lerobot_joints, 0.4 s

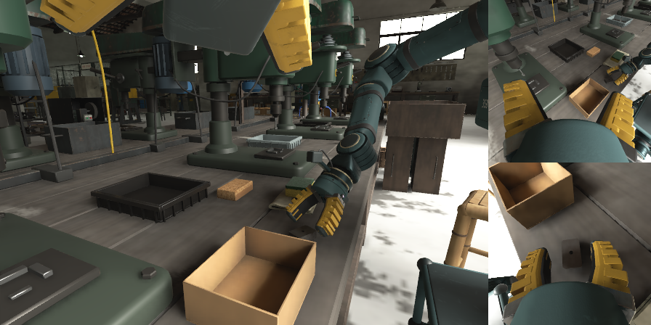R joints 36 94 31 107 -9 -22 83, 470 59 36, 36 69 -63, 89 -46 0, 57. L joints 51 30 -3 112 68 62 16, 456 422 328, 67 -61 -41, -72 -68 -17, 87. Torso joints 83. Camera 339 575 292, 46 -86 -24, -88 -47 -2
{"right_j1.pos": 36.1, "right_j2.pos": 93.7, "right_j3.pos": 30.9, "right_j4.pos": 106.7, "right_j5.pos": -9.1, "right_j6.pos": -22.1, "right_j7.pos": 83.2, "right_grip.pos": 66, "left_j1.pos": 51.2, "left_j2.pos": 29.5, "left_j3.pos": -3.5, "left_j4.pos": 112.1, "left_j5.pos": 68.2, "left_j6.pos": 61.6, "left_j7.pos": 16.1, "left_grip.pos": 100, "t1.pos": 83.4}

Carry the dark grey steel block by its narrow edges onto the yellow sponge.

{"right_j1.pos": 35.7, "right_j2.pos": 96.2, "right_j3.pos": 30.9, "right_j4.pos": 103.6, "right_j5.pos": -9.7, "right_j6.pos": -21.3, "right_j7.pos": 82.9, "right_grip.pos": 64, "left_j1.pos": 51.2, "left_j2.pos": 29.5, "left_j3.pos": -3.5, "left_j4.pos": 112.1, "left_j5.pos": 68.2, "left_j6.pos": 61.7, "left_j7.pos": 16.0, "left_grip.pos": 100, "t1.pos": 83.4}
